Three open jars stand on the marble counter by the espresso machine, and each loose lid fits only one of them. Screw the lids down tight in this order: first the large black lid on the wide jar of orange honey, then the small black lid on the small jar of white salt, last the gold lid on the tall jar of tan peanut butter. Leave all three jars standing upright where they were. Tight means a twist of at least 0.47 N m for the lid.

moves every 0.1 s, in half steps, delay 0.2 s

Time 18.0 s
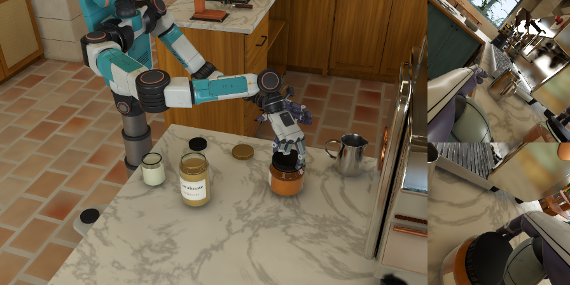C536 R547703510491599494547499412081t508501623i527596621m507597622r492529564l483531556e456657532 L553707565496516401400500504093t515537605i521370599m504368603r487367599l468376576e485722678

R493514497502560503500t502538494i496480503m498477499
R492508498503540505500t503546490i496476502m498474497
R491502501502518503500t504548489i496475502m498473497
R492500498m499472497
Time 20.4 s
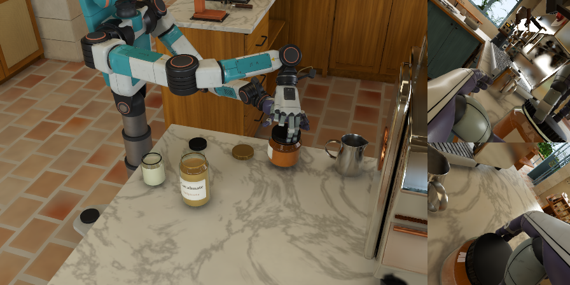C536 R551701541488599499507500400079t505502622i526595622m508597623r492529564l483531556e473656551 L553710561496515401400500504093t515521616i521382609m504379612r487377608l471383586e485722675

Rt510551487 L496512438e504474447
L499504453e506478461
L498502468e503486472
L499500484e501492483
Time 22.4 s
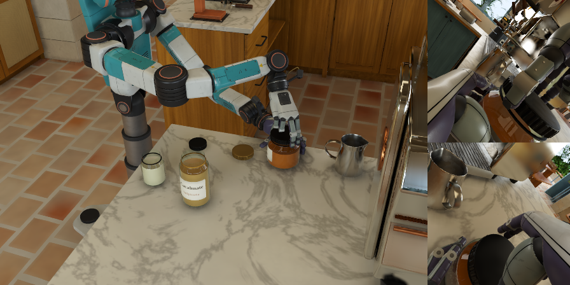C536 R550704541499600499534500406093t511491621i525603619m507605622r492530570l483531561e463659539 L552716542496515401400500504093t513530612i521401620m504401623r488401620l472402600e484716658

R499498498502398499500r500501504 Lt500496502i500501501m500500499r500499500l500499500
R497498499502406499500r500501503l500501505e457494470 L500500500t500495502i500503501m500502499l500499500
R500498500502410499500l500500502 Lt500493503i500505501m500504500r500503500l500503501
R500496500501414497500l500500503 Lt500488503i500509502m500507500r500507500l500506503
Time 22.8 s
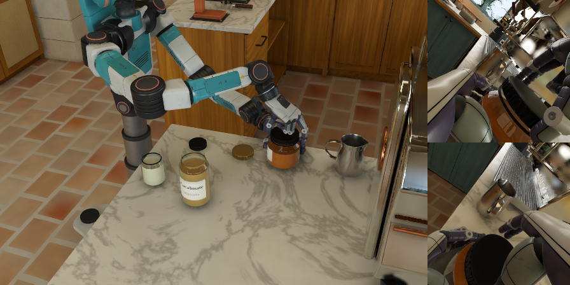C536 R550704541499600500591501458093t514489622i524604619m507605622r492530576l482533567e449660527 L552716542496515401400500504093t515521617i521403621m504401623r488404620l472404602e484716658

R499500498502416499500l500500501 Lt500486503i500511502m500508500r500509500l500507503
R501498497502418499500 Lt500486503i500512502r500502500
R503498501502418499500 Lt500486502i499513502m500506500r500503500
R501498502500422500500 Lt500485502i499514502
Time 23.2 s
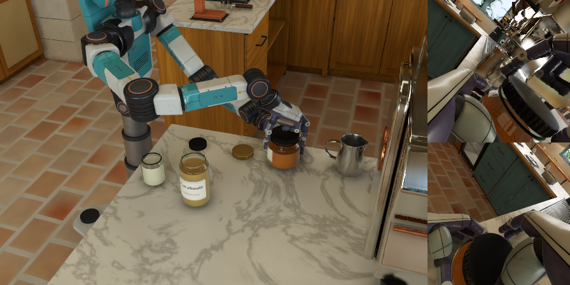C536 R550704541499600500597501523093t514490622i524604619m507605622r491531579l482533570e447661526 L551716542496515401400500504093t515517619i521404621m504406623r488406619l472409604e484716658

R500500500499434498500 Lt500484502i499515502r500504501
R500500500499448498500
R500500500498454501500 Lt500483502i500517502m500508500r500505501
R500500500498454501500 Lt499482502r500505501
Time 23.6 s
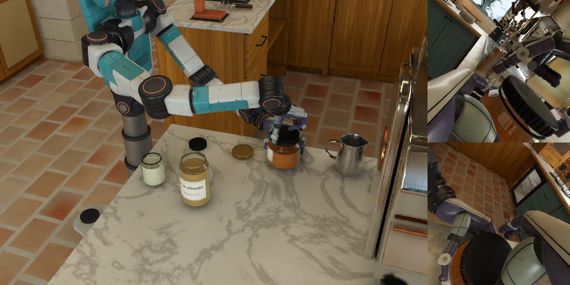C536 R550704541500600500570500572093t514490622i524604619m507605622r491531579l482532570e457663534 L551716542496515401400500504093t515516620i521404621m504406623r488406619l472411604e484716658

R501498502500464500500 Lt499481502i500519502m500509500
hold
Lt499478503i499519503m500510500
hold
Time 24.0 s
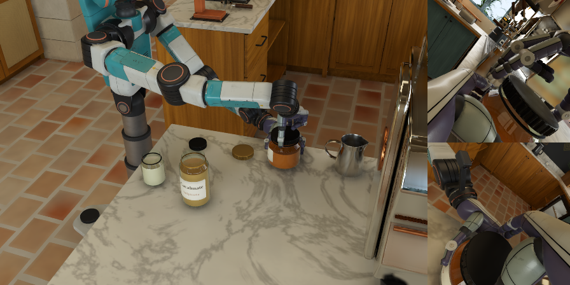C536 R551704541500600501543499590093t514490622i524604619m507605622r491531579l482532570e469658546 L552716542496515401400500504093t515515620i521404621m504406623r488405620l472411604e484716658

Lt499476503i499521503
hold
R497498499t501502500i500498501m500497500 Lt499473502i500522502
R493498497t501506500i500495502m500493500 Lt499472502m500511499
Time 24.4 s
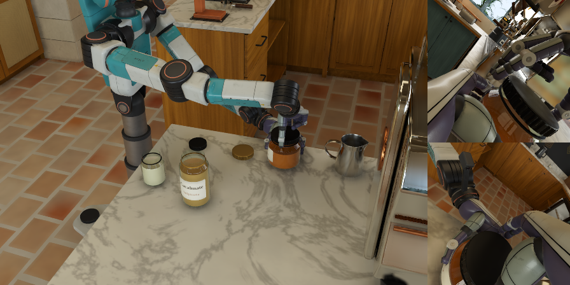C536 R551704541500600500542500591093t514490622i524604619m507605622r491531579l482532570e470658547 L552716542496515401400500504093t515516620i521404621m504406623r487406620l472411604e484716658

R489500498t500509500i500492502m500490500 Lt499471502i500523502
Rt500511500i500491503m500489501 Lt499470502i499524502
R497500499i500492502m500494500 Lt499469502i499525502m500512500
Rt500507501i499485503m500495501r500500499
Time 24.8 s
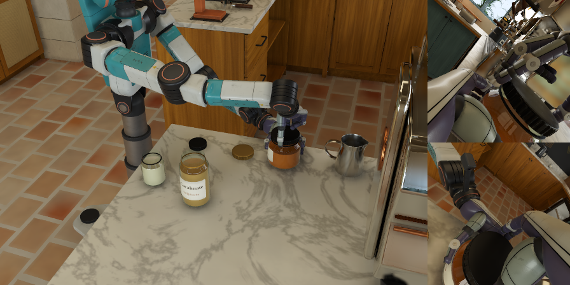C536 R549704541500600500542500591090t515495622i524600620m507599622r491531579l482532570e468659545 L552716542496515401400500504093t515515620i521404621m504406623r487406620l472411604e484716658

R500500500500504500500t501527500i498476502m500486500r500499496l501499498 Lt499467502i499527502m500513500r501506501
R499502498500524500500t503545494i498467501m499476498l501499496e464510459 Lt499466502
R498506497498546501500t504554490i498467500m499475497r500499496l502499496 Lt499465502i499528502m501514499
R497508495500556500500r500499496l502499496 Lt499463502i500529502
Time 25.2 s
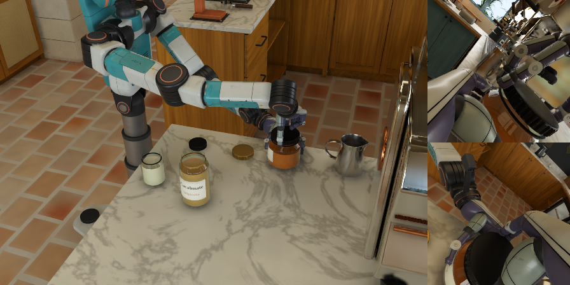C536 R549704541500600500543500590083t515497622i524595622m507595623r491531578l482532570e467659543 L552716542496515401400500504093t515515620i521404621m504406623r487405620l472411604e484716658

R498508497500562500500t506554490r500499496l501500496
R498508497500574500500t507552490i496468499r500499496l501499496 Lt499461501i499530501m500515499
R496510498500584500500r500499496l501499496e441490457 Lt499459501
R496510498500586500500r500499496l501500496
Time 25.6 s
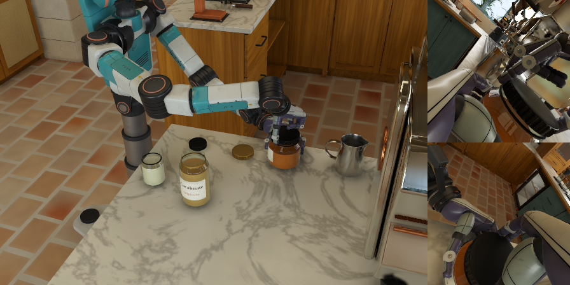C536 R549704541500600500574500567081t513498622i526593622m506593623r492530573l483531564e454662531 L552716542496515401400500504093t515515620i521405622m505406623r488406620l472411604e484716658

R496510498500584500500 Lt500457501i499532501m500516499
R496510498500584500500t507552489m500475497r500499496l500500498
R497510499500588500500r500499496l500500498
R496510500500592500500
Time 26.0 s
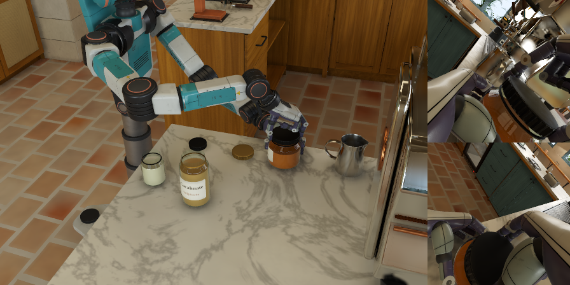C536 R549704541500600500599500510081t514499623i525594622m506594623r492529569l484531559e445659525 L552716542496515401400500504093t515515620i521405621m504406623r488406620l472411604e484716658

R496508500500598500500
R497506502500600500500t506550490m500475497r500501497
R497506502498592501500t504541494i497471501m500480499
R497506502498580501500t503532497i497476501m500485499l500500499
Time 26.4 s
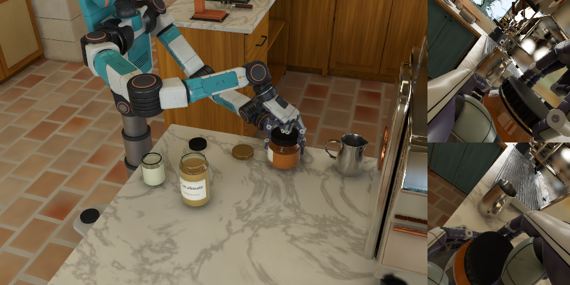C536 R549704540500600501583501445081t515499623i525595622m506594623r492528566l484531557e449657528 L552716542496515401400500504093t515515620i521404621m504406623r488406620l472411604e484716658

R498506504498570501500t503537496i497474501m500483499r500501498l500501500
R498506501498562501500t504550490i497466500m500475497l500500501
R498504501498552501500t505551489 Lt499458501i500533501
R497504502498540501500t507552489m499474497e530496533
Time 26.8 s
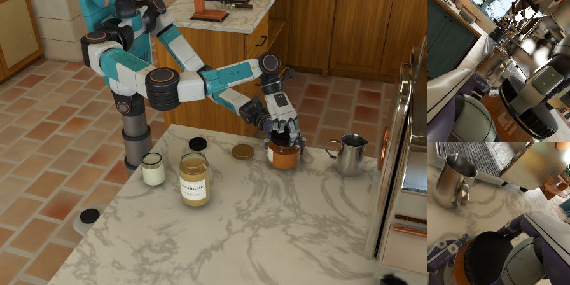C536 R549704540500600501536501407081t516499623i524595621m506595623r492529564l483531556e461658537 L552716542496515401400500504093t515515620i521405621m504406623r488406620l472411604e484716658

R497502502498524501500t510551489
hold
Rt513551489
hold
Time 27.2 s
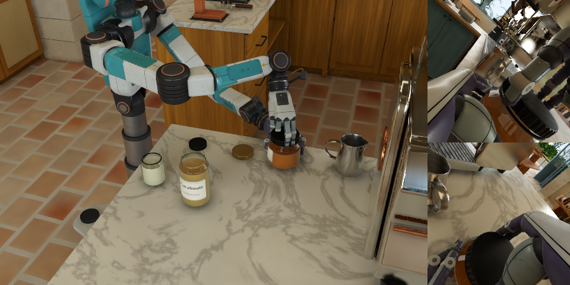C536 R549704540500600500509500400080t510499623i526594622m508595623r492529564l483531556e467658543 L552716542495515401400500505093t515515620i522405622m504407623r488406620l472411604e485716659

Rt515551489i494466499
hold
R497502502500506500500 Lt499459501r499506501
R497502502500512500500
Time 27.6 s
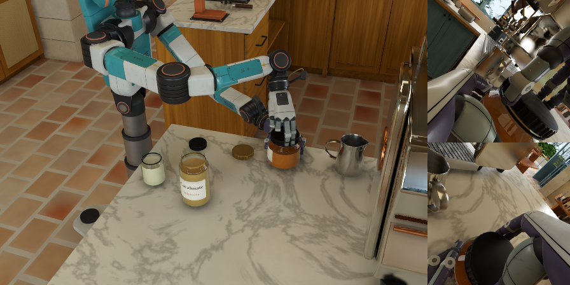C536 R549704540500600500509500400081t511499623i526594622m508595623r492529564l483531556e467657543 L552716542495515401400500505093t515515620i522405622m504407623r488406620l472411604e486716659

R498502501498518501500
R499502503498518501500t513552489m498474497
R499502503500516500500
hold
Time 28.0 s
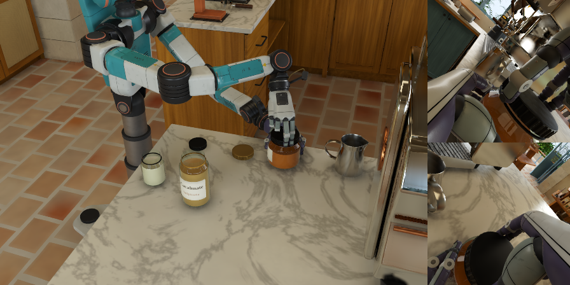C536 R549704540500600500504500400081t513499623i525594622m507594623r492529564l483531556e468658545 L552716542494515401400500506093t515515620i522405622m504407623r488406620l472411604e486715659

Rt515552488
R497502502
hold
Lt500459501r500506501
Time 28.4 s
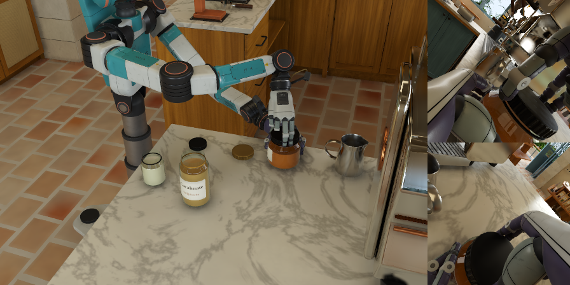C536 R549704540500600500499500400081t513499623i525594622m507594623r492529564l483531556e469658546 L552716542494515401400500506093t515515620i522405622m504407623r488406620l472411604e486715660

hold
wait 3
Rt515552488
hold
hold
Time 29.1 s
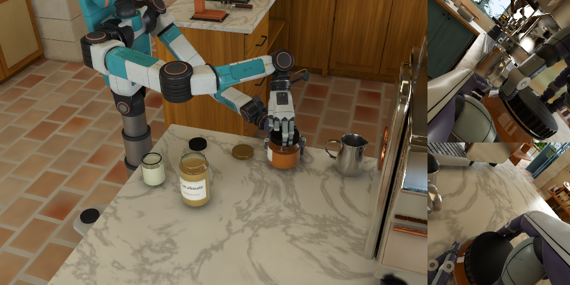C536 R549704541500600500499500400081t514499623i525594622m507594623r492529564l483531556e469658546 L552716543494515401400500506093t515515620i522405622m504407623r488406620l472411604e486715660

hold
hold
Lt501459501i498533500r500505500
hold
hold
Lm500517499r500507501
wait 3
Rt510536496i496478501m499483499
R501500502t502508501i499495501m500496500r500500499
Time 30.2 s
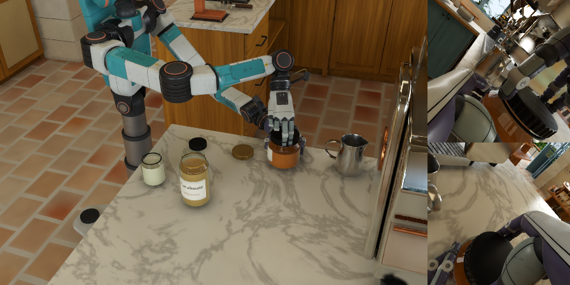C536 R549704541500600500499500400081t515499623i525594622m507594623r492529564l483531556e469658546 L552716542494515401400500506093t515515620i521405622m504407623r488406620l472411604e486715660

Rt500499500i500501500m500501500r500499500l501500500
Rr499500500l500500499
Rm499500500r500501500l499500500
R498500501i499500500m499500500r500501500l500500501
Ri499502499m500503500l500500501
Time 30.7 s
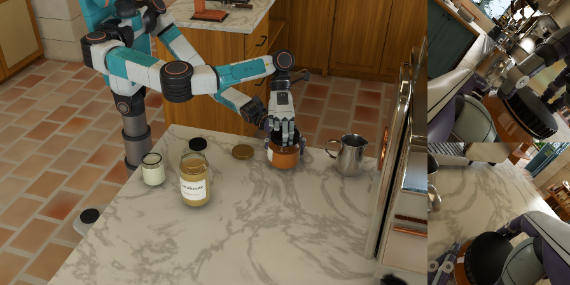C536 R549704541500600500498500400086t513496623i525597621m507596623r492528565l483531556e469658546 L552716542495515401400500506093t515515620i521405622m504407623r488406620l472411604e486716659

Rt502499500i499504499m500509500r500500504l500501504
Rt502496500i499505498m500509500r499500507l500500507
Rt501494499i499506498m500505499r499501506l500501510
Rt500499499i499500500m500498500r499502510l500501511
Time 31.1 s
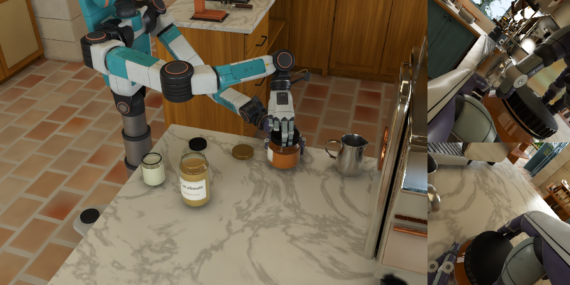C536 R549704541500600500497500400089t514496623i524599620m507600623r492529565l482531557e469658546 L552716542496515401400500505093t515515620i521405622m504407623r488406620l472411604e485716659

Rt499503499i500496501m500495500
R499500503m500494501
Rt500505500m500495500l500501502
Rt500506500m500496500 Lt500459501m500516499r501505500
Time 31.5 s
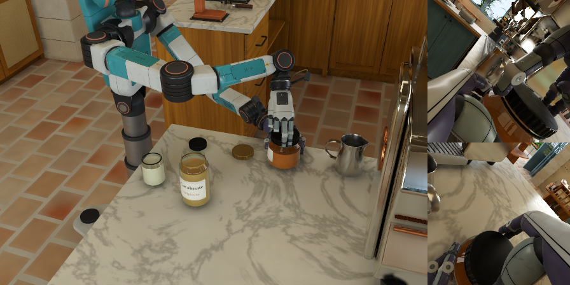C536 R549704541500600500497500400093t515494622i523602620m506603623r491531577l482532569e469658546 L552716542496515401400500504093t515515620i521405622m504407623r488406620l472411604e484716658

Ri500503499m500496499
Rt500501500m500501500
Rt501518501i499494502m500491501r500499497l501500499 Lr500507501
Rt502536497i499484504m500480500r500499496l501499496
Rt503550490i499476504m499472498
